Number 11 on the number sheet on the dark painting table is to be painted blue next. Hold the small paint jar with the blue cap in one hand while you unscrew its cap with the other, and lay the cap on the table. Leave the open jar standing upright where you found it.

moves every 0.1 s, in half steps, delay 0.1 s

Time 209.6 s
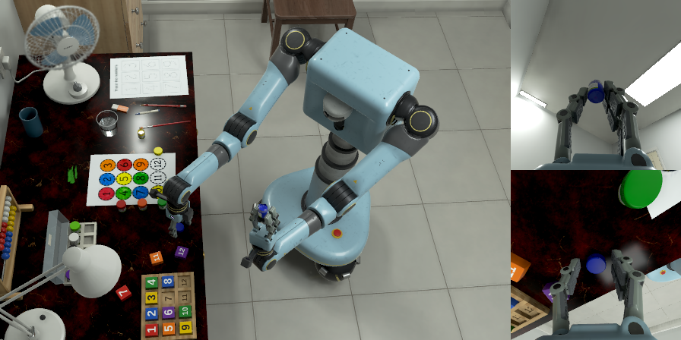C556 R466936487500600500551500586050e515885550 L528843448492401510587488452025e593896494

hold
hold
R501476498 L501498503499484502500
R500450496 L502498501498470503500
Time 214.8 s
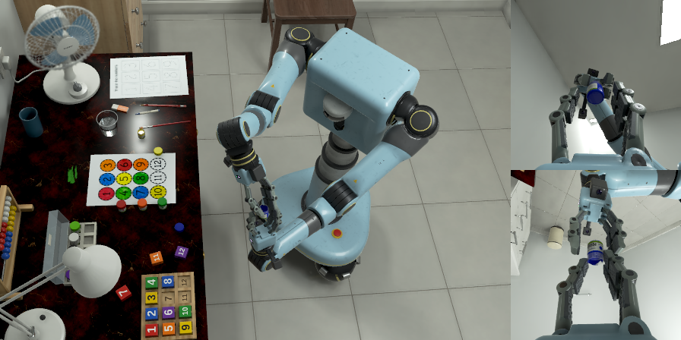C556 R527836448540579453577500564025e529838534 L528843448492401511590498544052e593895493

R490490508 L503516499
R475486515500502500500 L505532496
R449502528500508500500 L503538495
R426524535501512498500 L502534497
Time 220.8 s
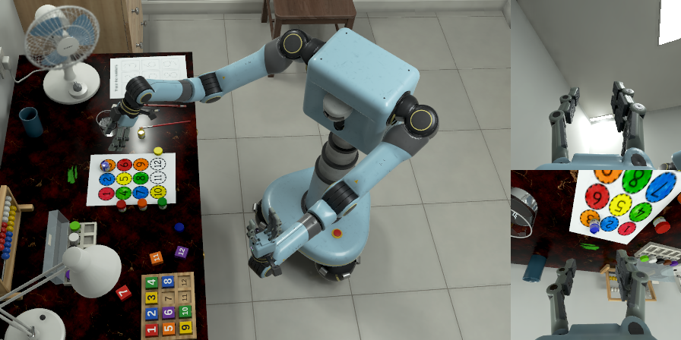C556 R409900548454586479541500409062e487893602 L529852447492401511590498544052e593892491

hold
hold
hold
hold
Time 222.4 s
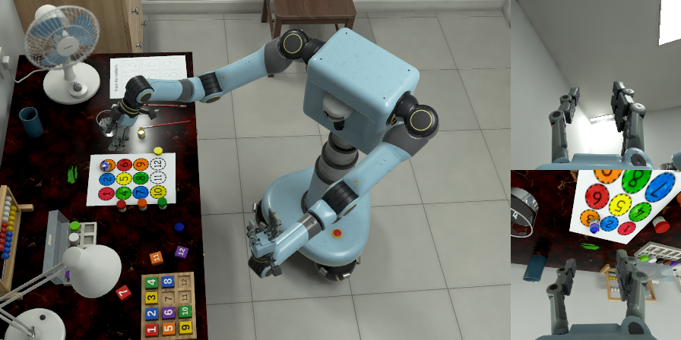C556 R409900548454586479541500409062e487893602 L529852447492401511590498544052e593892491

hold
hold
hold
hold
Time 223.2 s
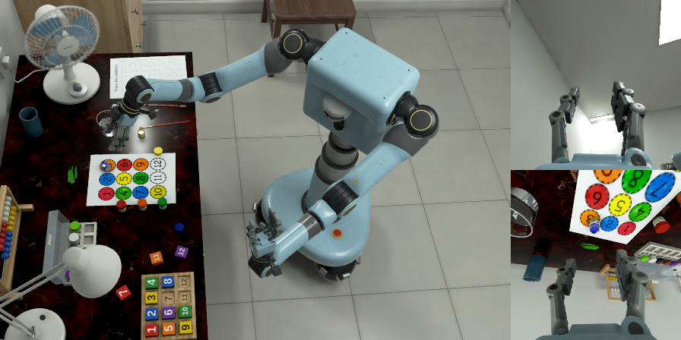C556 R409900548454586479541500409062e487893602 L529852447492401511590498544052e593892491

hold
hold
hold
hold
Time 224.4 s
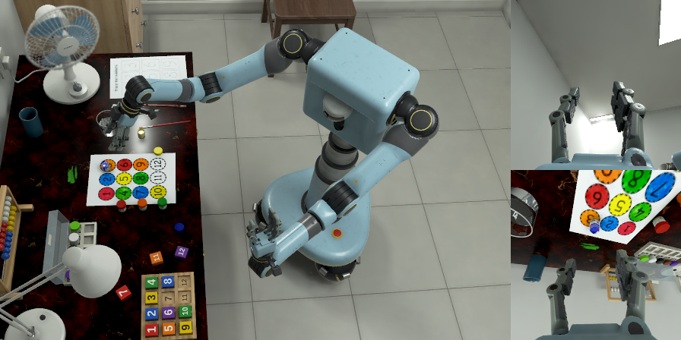C556 R409900548454586479541500409062e487893602 L529852447492401511590498544052e593892491

hold
hold
hold
hold
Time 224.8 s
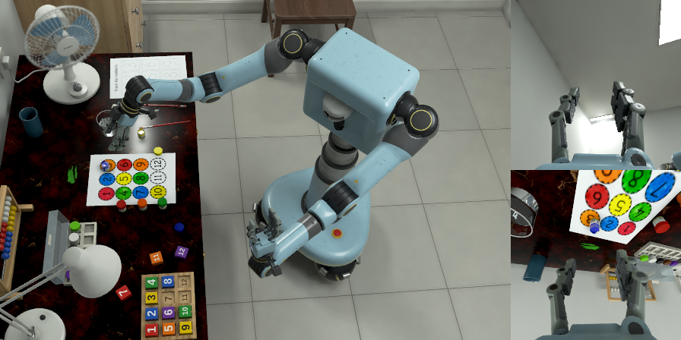C556 R409900548454586479541500409062e487893602 L529852447492401511590498544052e593892491

hold
hold
hold
hold
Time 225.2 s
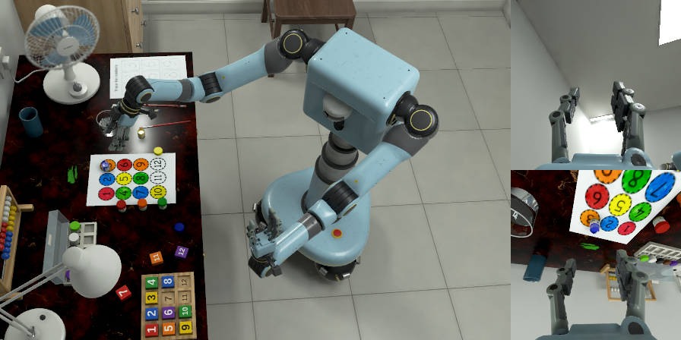C556 R409900548454586479541500409062e487893602 L529852447492401511590498544052e593892491

hold
hold
hold
hold
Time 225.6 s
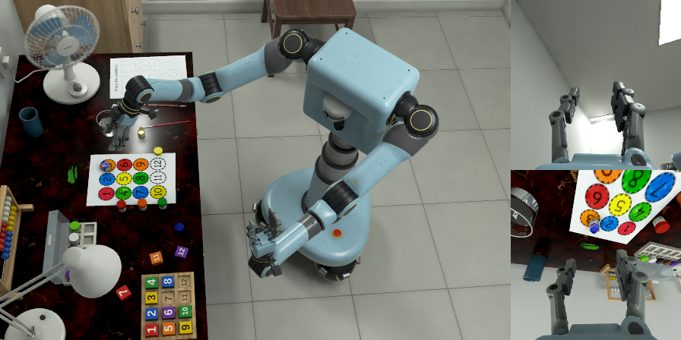C556 R409900548454586479541500409062e487893602 L529852447492401511590498544052e593892491

hold
hold
hold
hold
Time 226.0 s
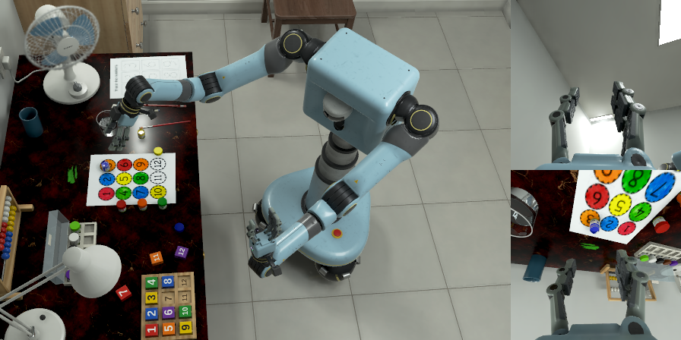C556 R409900548454586479541500409062e487893602 L529852447492401511590498544052e593892491

done
